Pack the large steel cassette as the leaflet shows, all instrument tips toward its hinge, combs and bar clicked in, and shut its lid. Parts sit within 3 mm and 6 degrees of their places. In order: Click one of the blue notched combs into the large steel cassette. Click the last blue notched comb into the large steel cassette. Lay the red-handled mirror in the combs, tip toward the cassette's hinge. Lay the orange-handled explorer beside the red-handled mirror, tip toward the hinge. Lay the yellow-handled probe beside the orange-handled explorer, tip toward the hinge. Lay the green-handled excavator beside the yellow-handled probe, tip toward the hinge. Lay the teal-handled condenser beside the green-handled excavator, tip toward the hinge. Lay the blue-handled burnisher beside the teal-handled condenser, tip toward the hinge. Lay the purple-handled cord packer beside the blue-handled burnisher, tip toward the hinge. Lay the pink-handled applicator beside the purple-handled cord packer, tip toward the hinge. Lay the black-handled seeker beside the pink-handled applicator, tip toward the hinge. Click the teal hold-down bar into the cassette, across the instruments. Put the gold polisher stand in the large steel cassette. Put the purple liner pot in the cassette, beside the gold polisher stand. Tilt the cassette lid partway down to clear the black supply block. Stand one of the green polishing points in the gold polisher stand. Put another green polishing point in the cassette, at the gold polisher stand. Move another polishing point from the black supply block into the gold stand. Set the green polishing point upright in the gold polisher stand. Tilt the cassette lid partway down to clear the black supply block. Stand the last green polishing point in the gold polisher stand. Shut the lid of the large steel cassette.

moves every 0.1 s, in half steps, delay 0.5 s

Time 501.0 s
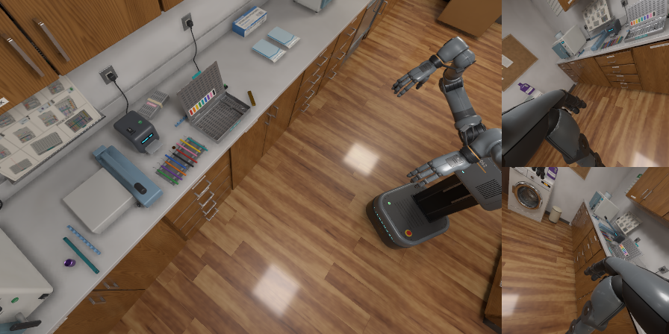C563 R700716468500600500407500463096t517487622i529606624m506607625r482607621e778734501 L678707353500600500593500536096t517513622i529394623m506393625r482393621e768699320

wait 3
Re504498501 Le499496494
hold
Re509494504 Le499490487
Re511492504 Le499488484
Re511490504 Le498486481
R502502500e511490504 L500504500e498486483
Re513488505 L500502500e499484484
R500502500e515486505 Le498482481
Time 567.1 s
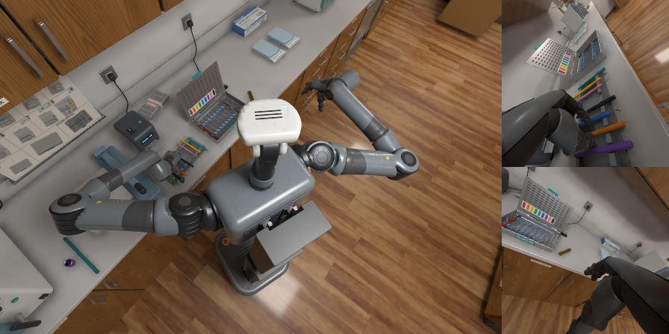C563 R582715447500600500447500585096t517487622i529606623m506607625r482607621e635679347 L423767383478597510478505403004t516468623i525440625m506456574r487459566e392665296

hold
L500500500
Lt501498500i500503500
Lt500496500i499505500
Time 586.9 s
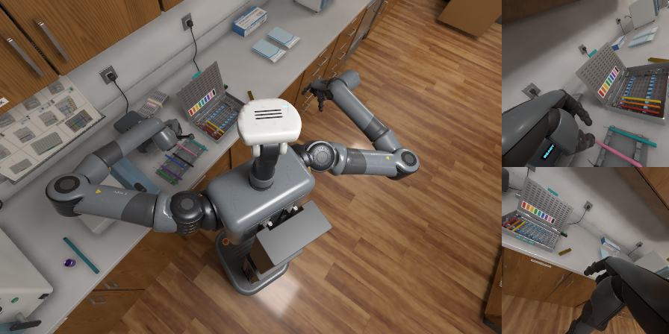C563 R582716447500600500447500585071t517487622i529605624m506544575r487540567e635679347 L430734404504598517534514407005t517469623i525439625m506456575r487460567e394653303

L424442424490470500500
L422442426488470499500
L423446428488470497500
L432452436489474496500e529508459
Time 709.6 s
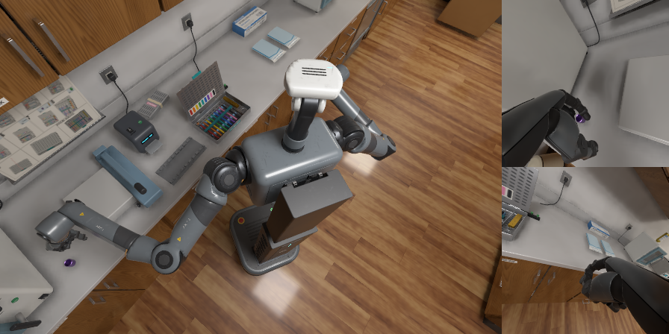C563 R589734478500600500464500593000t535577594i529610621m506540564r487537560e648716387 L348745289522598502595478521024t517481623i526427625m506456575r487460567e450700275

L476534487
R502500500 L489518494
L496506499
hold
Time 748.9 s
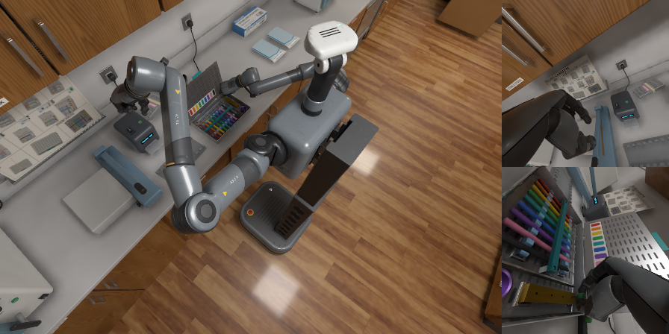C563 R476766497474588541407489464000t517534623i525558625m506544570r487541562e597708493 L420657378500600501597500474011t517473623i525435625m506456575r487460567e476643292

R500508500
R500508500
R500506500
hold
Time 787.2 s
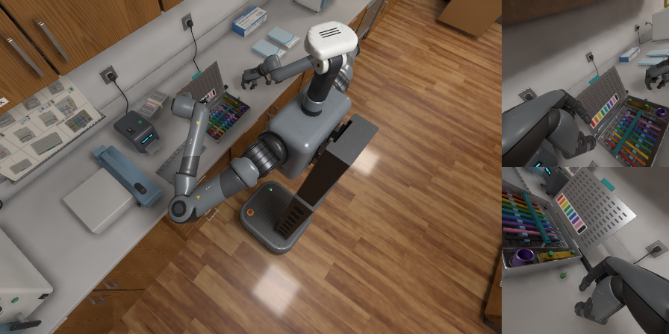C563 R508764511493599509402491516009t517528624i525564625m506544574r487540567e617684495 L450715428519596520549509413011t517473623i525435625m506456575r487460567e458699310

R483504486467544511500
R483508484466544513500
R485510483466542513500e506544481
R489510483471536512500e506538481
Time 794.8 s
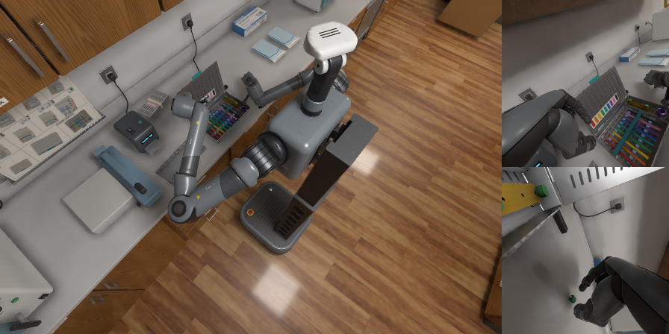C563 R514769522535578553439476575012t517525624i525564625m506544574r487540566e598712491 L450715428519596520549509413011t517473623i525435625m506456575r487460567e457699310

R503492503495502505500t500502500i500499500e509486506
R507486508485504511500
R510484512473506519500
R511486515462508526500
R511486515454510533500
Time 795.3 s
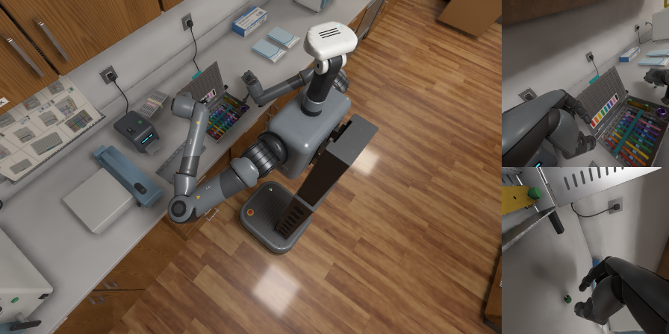C563 R514767522535577553439476576009t517528624i525564625m506544574r487540566e599711491 L450715428519596520549509413011t517473623i525435625m506456575r487460567e457699310

R509490514454508535500
R508494512453506537500
R506496511453506539500e550458496
R506500511455506539500
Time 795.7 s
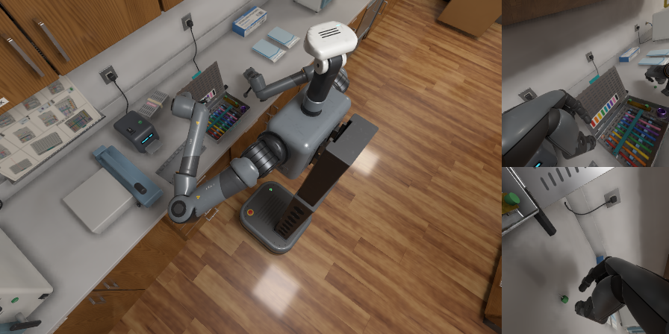C563 R515765524528588540444481581007t517530624i525563625m506544574r487540566e603708492 L450715428519596520549509413011t517473623i525435625m506456575r487460567e458699310

R506504510457504540500
R507510508456502542500
R505514505458502542500
R503518503465502539500
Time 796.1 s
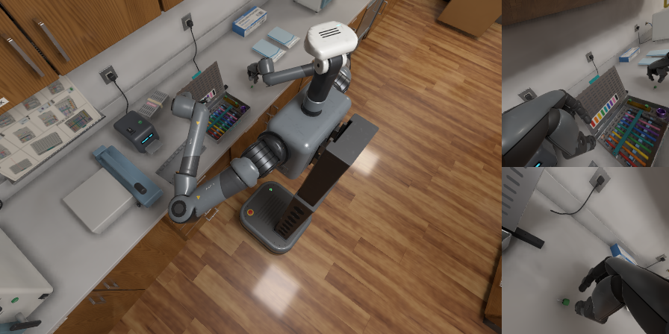C563 R516763525503600505451497587007t517530624i525563625m506544574r487540566e614701491 L450715428519596520549509413011t517473623i525435625m506456575r487460567e458699310

R504522501472502533500
R502522498483502523500
R501520494491502512500
R501514494
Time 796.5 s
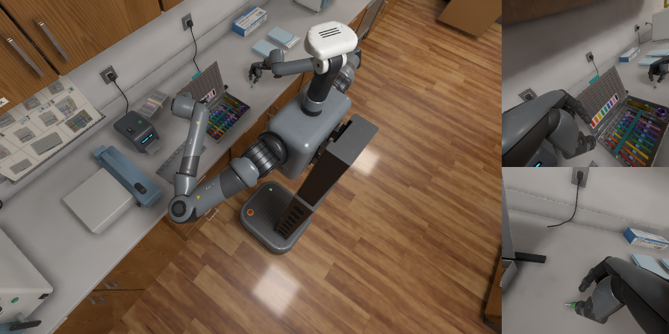C563 R516764526473592473452512587007t517530624i525563625m506544574r487540566e623694490 L450715428519596520549509413011t517473623i525435625m506456575r487460567e458699310

R500506498500500502500
hold
R500500500
hold
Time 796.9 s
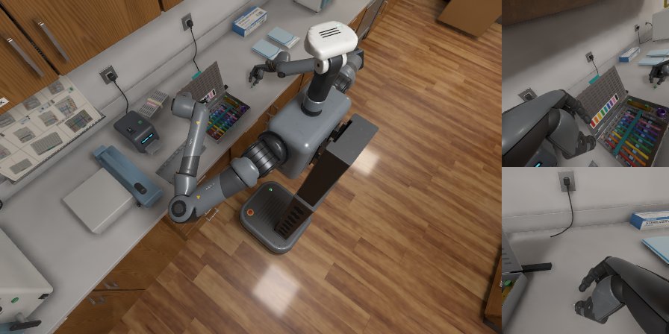C563 R516768525454578458450516585007t517530624i525563625m506544574r487540566e626694488 L450715428519596520549509413011t517473623i525435625m506456575r487460567e458699310

hold
R498508498500500498500
R498516498500498498500
R498518500
R500518500
R500516500
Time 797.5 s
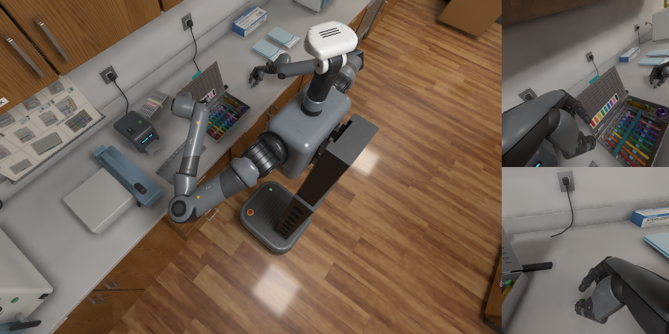C563 R516769525453577458450516585007t517530624i525563625m506544574r487540566e626695488 L450715428519596520549509413011t517473623i525435625m506456575r487460567e458699310

R500512500
R500506500
Ri500501500
hold
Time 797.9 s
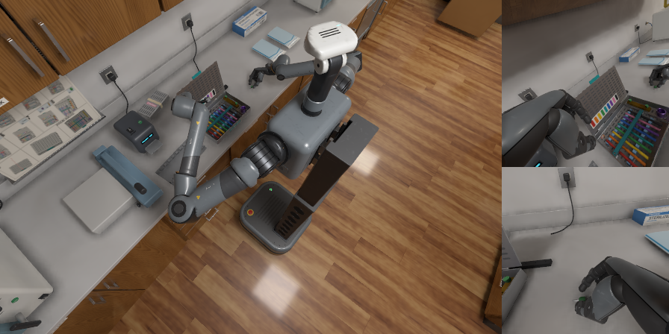C563 R515772524454578457449516585007t517530624i525563625m506544574r487540566e625697488 L450715428519596520549509413011t517473623i525435625m506456575r487460567e458699310

Rt500503500i500497500
Rt500505500i500496500
Rt500505500i500495500
Rt499505500i499495500
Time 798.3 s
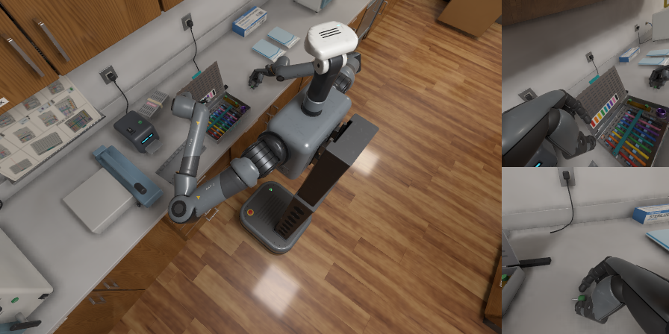C563 R515774525453578458449516585007t517530624i525562625m506544574r487540566e624698487 L450715428519596520549509413011t517473623i525435625m506456575r487460567e458699310

Rt499506500i499495500
Rt499502499i500499499
Rt500504498i500497498m500500499r500500499
Rm500500498r500500498
Rt500506499i500495499m500500497r500500497
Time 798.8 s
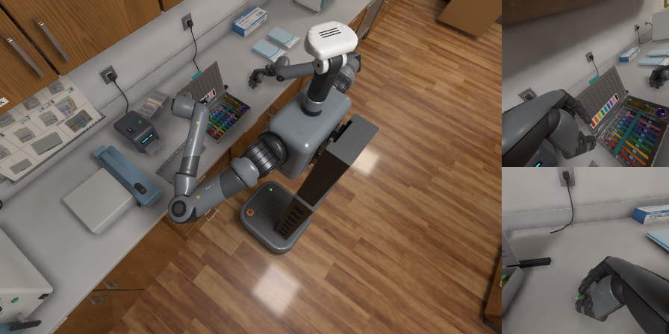C563 R515774525453578457449516585002t518533624i525559625m506544574r487540566e625698487 L450715428519596520549509413011t517473623i525435625m506456575r487460567e458699310

Rm500500497
hold
Rr500501499
hold
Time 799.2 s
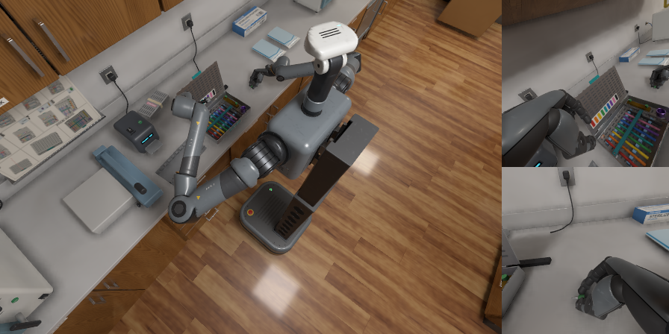C563 R515774525454578457449516585000t518534624i524557625m506544574r487540566e625698487 L450715428519596520549509413011t517473623i525435625m506456575r487460567e458699310

R500502500
R500490500
R498474500500500498500
R491462496507496495500
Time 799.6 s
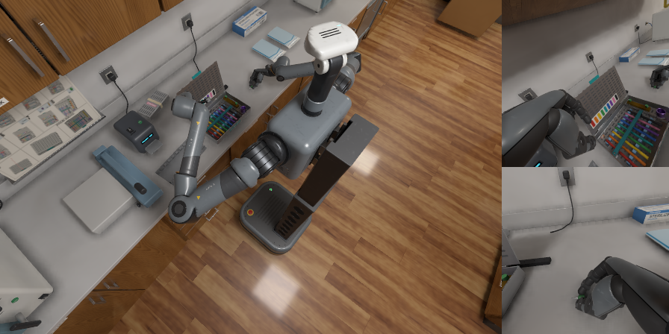C563 R515774525454578457449516585000t518534624i524556625m506544571r487541563e624698487 L450715428519596520549509413011t517473623i525435625m506456575r487460567e458699310

R480460489516492491500t500502499m500500499r500500499
R465464480530484484500i500499500
R462474477532482482500t499503500i500498501m500500505r500499504
R478488489m500500505
Ri500497500
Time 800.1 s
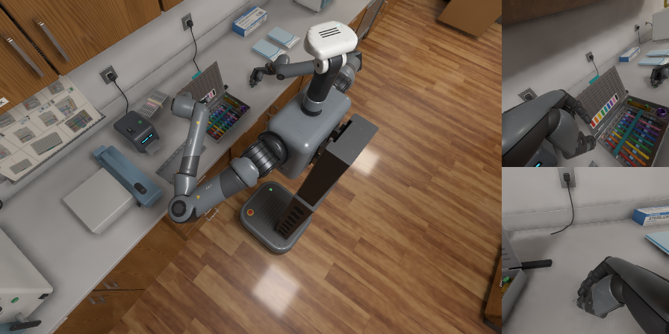C563 R515770525455578458449516585000t518539623i524553624m506544571r487541563e625697488 L450715428519596520549508413011t517473623i525435625m506456575r487460567e458699310

R502500500i500496498r500500501
R502500500t501503499i500495498m500500498r500500498
R504502501498502500500t501501499i500498499r500500499
R505506503494504501500t501496500i501505501m500500499
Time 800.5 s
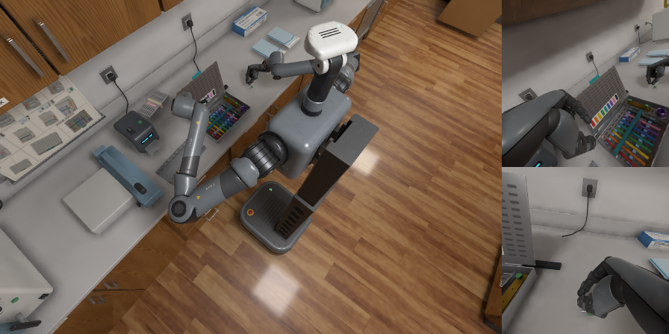C563 R509764521467590470442506581000t517540623i524553625m506543573r487540564e623698489 L450715428519596520549509413011t517473623i525435625m506456575r487460567e458699310

R511512506487506503500t500491500i501510500m500500501r500500502
R516518510483510504500t500490500i501511500m500500502
R520520512483510504500
R518518512483510504500
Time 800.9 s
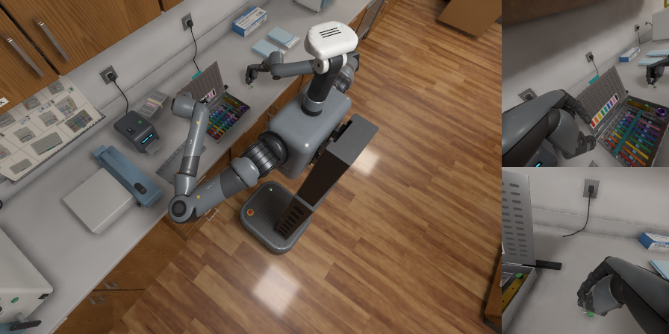C563 R509764521467590470442506581000t516540624i524551625m506544574r487540565e623698489 L450715428519596520549509413011t517473623i525435625m506456575r487460567e458699310

R514516509485508503500
R511512504489506504500
R507506504493504503500
hold
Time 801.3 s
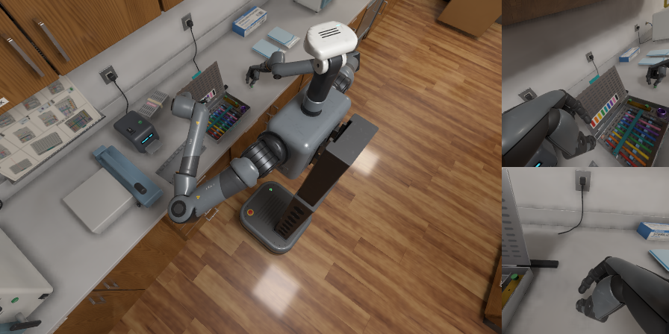C563 R511767523463585463446513583004t517532623i525561625m506544574r487540567e623697488 L450715428519596520549509413011t517473623i525435625m506456575r487460567e458699310

hold
hold
hold
R500502500
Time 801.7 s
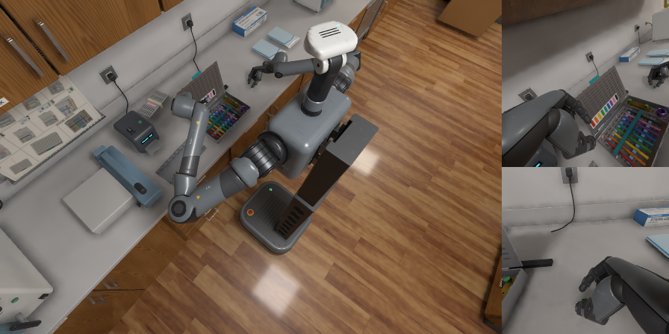C563 R514770524459580457450520584007t517529623i525563625m506544575r487540567e624696489 L450715428519596520549509413011t517473623i525435625m506456575r487460567e458699310

R504504501498502500500
R507506504496504501500
R507508504496504501500
R504510501
R500512498
R500510500
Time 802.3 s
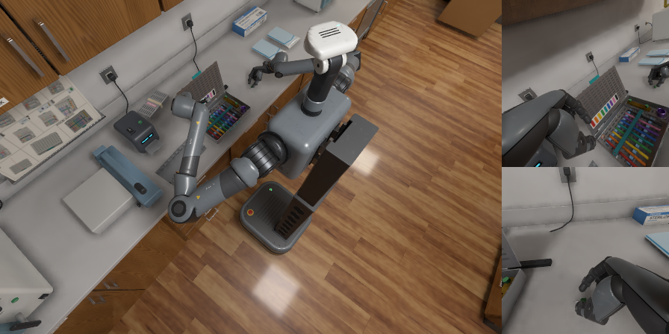C563 R514770524459580456451521585007t517529623i525563625m506544575r487540567e624696489 L450715428519596520549509413011t517473623i525435625m506456575r487460567e458699310

R500506500
R500504500
R500504500
R500504500
